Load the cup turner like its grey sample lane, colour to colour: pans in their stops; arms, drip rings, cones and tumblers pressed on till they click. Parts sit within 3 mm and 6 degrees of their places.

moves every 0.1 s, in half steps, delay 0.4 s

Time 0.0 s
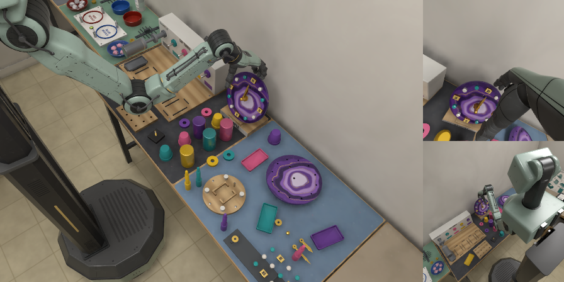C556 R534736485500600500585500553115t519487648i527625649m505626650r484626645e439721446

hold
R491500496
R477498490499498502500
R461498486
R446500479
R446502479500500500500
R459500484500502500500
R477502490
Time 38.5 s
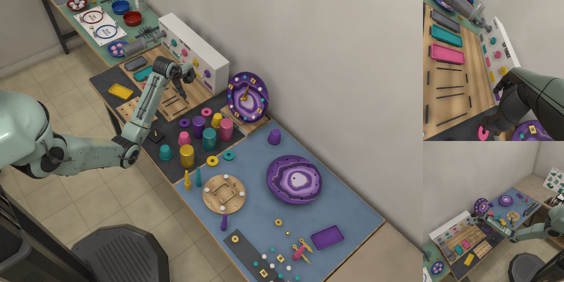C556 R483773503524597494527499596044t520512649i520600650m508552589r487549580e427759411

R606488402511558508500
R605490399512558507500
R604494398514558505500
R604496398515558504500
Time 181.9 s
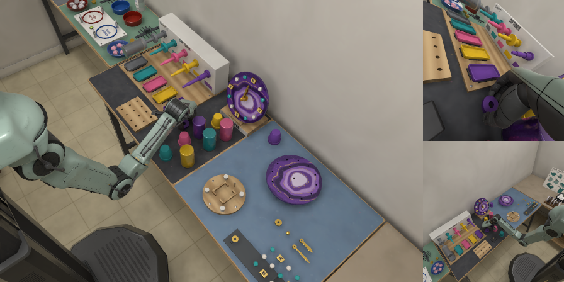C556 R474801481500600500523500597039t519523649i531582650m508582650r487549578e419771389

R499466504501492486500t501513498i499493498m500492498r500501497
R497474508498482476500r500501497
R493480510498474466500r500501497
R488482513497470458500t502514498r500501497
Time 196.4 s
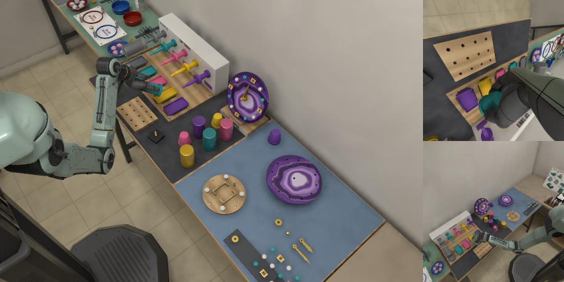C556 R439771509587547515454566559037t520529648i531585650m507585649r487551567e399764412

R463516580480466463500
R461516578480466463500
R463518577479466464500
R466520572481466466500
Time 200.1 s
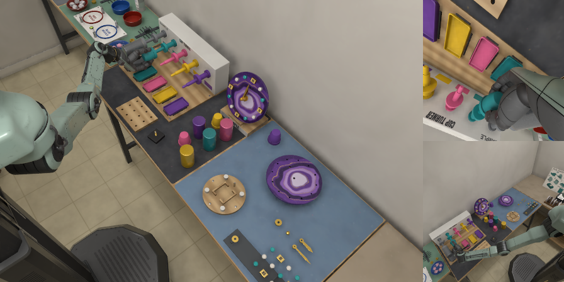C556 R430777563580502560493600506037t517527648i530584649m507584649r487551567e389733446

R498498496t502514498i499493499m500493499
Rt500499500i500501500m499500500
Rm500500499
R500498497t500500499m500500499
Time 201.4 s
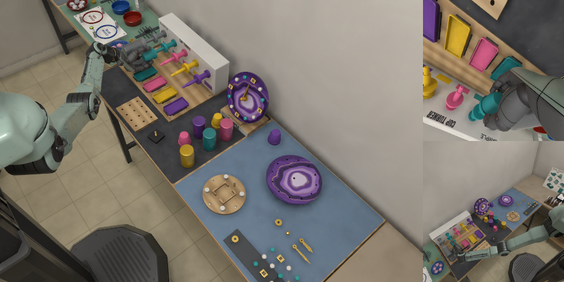C556 R429776562580501560494600506059t518517648i531596650m508596649r487549572e389734445

R476502479499500502500r500500501
R467502468500500503500
R467500458504504505500
R487502448505512514500
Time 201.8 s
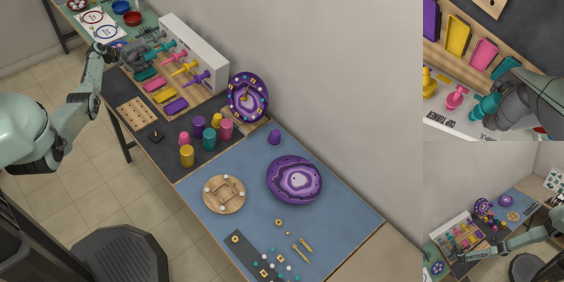C556 R428776562580502560493600506059t519517648i531596650m508596650r487549579e388735444

R510502440508522526500
R531502428511528536500
R544502421512532541500
R553502415513534542500
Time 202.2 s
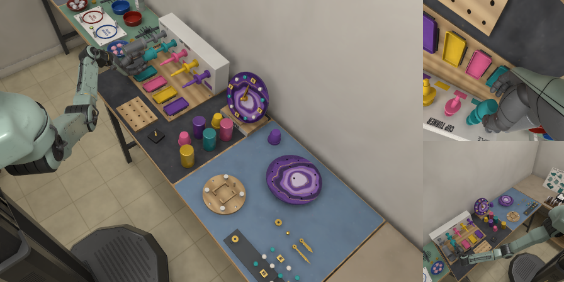C556 R422777552582506557487599508059t519517648i531595650m508595650r487548579e386745436

R555500414513536542500
R556500412512536544500
R559498411512536544500
R561496408513536542500
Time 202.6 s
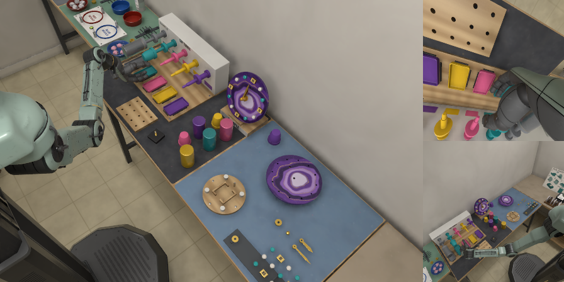C556 R431778535588527540462590522059t519517648i531595650m508595650r487548579e393754426

R562494407512536541500
R563492402512536541500
R564492401513536542500
R565494399513538542500
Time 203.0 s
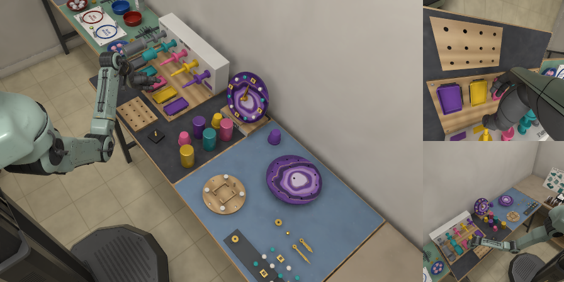C556 R442779514582553522443570543059t519517648i531595650m508595650r487548579e402762416

R567492397512538541500
R565494399513536540500
R563496402514536538500
R561498405515536536500
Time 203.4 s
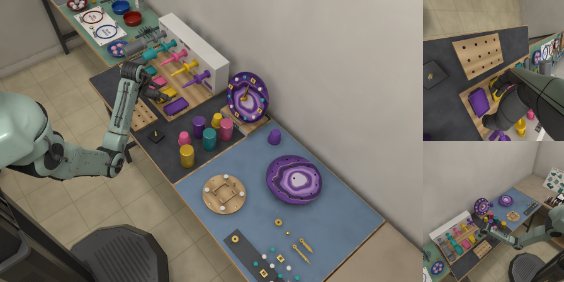C556 R455778492565575510438545565059t519517648i531595650m508595650r487548579e412767404

R560500410515534536500
R553504422514528531500
R543510440514522525500
R528518463509514514500
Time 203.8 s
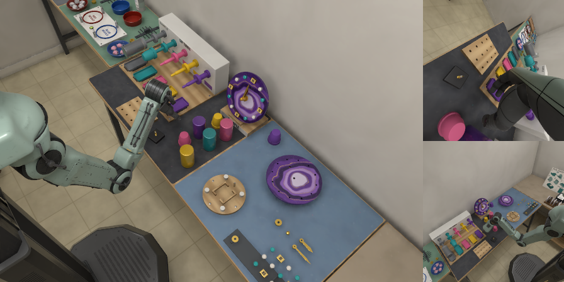C556 R467778470542591506449519584059t519517648i531595650m508595650r487548579e419770391

R512528484504508505500
R504522495
hold
R500502500
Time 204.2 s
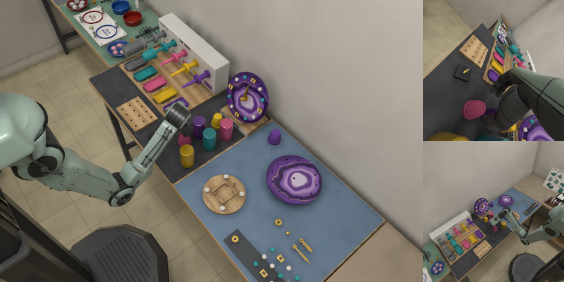C556 R476780456525596510461500592059t519517648i531595650m508595650r487548579e421772381

hold
hold
R499514502499500502500
R499530502
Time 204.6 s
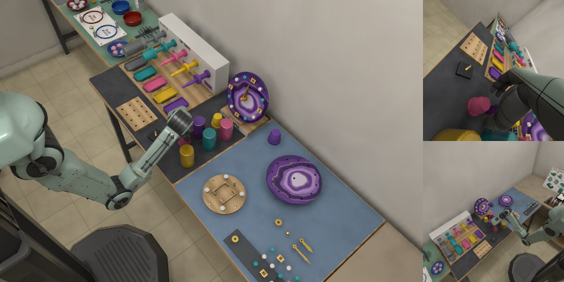C556 R476783456525596510463500593059t519517648i531595650m508595650r487548579e420773380

R499546502
R500554500500498500500
R500546500
R500530500
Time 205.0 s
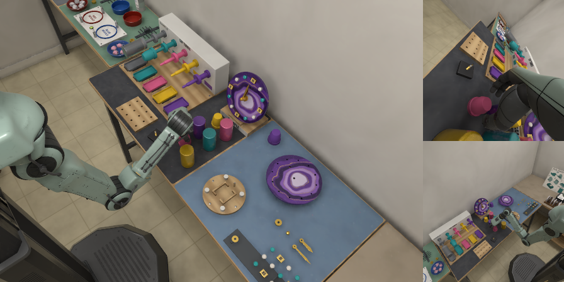C556 R476787456524597509463500593059t519517648i531595650m508595650r487548579e419773379

R500514500
hold
hold
Rt500501500i500498500m500499500
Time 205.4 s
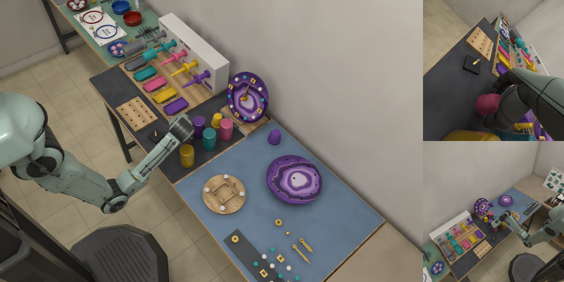C556 R476796456524597509462500593059t519517648i531595650m508595650r487548579e416774377

Rt500505500i500495500m500495500
Rt500508500i500491500m500492500
Rt500511500i500490500m500490500
Rt500510500i500489500m500489500
Rt500501500i500499500m500495500
Rt501508499i499495499m500497499
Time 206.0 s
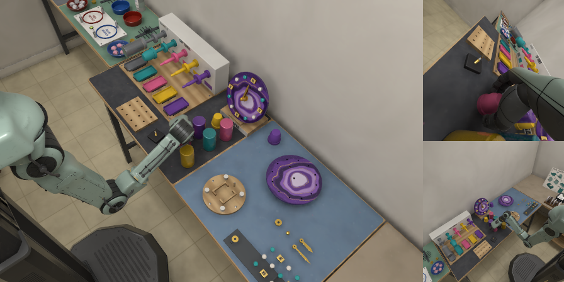C556 R476797456524597509462500593053t519520648i531592650m508592650r487548579e416774377

Rt503529492i498486496m499489495r500500497
Rt505547483i498477493m499480492r500500496
Rt506550479i497474491m499478490
R500498500t506550479i497472491m499475490r500500497
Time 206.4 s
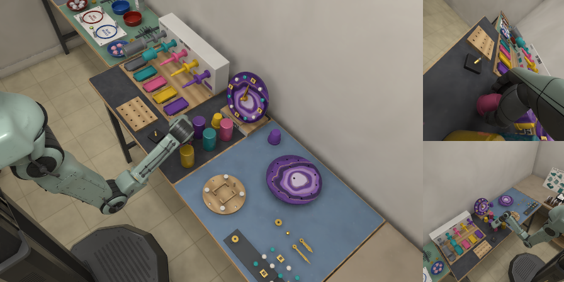C556 R476797456524597509462500593042t519524649i531585651m508584650r487548579e416774377

R500484500r500500497
R498470503r500500497
R488468513500494490500r500501497
R474474525500488480500t506548479r500501497
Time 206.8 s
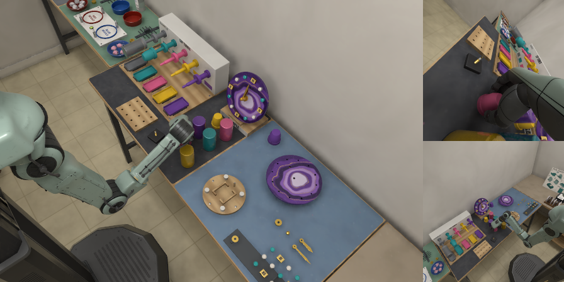C556 R476797456524597509462500593038t519528648i531585650m507584649r487549576e416774377

R463478540501482468500t505547481i497473492m500477491r500501497
R458480553503478460500t505546482i497474492r500501497
R456482562504476455500t505545482
R457482568505474454500t505543484i496475493m500478492r500501498
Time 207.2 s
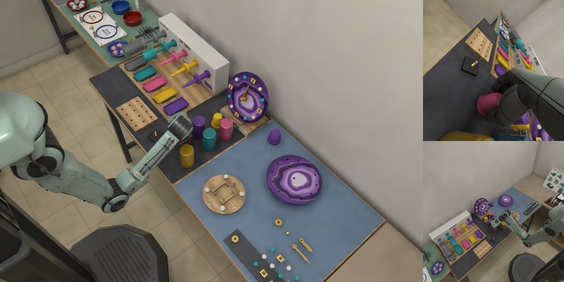C556 R474791458528595510459502591037t519528648i531584650m507584649r487549572e415774378

R461480573506472455500t504542485i496476493m500479492r500502499
R461482578506474455500t504541485
R462484584508474453500t504539486i497477493m500480492
R461486588509472454500
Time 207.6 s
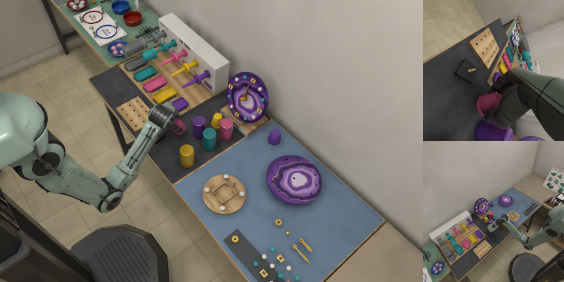C556 R467787469551585517449514585037t519528648i532584650m507584650r487550568e410775379

R460488590509474454500
R459488592508474453500
R455490591508474453500t504540486i498476493
R452494591509474454500
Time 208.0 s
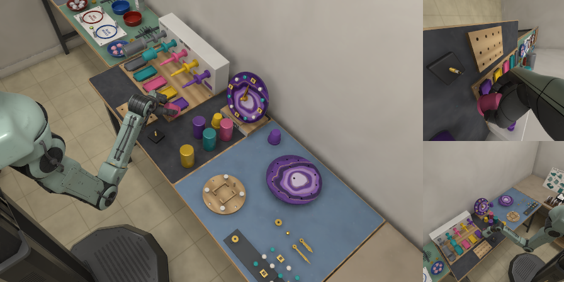C556 R460782487572561532441531574038t519527648i531585650m507584650r487552567e405775382

R448500586509474454500
R445500581509474454500
R446504572511474456500
R451506563510476460500
